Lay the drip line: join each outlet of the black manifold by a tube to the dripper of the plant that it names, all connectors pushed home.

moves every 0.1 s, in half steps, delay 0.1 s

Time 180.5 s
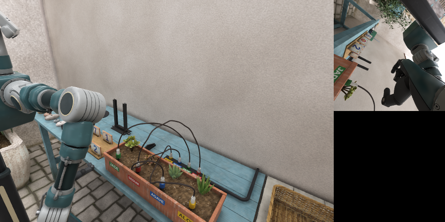C524 R425620385544497590411482543030t516516607i516578607m507544575r490540566l478539559e443549360

done
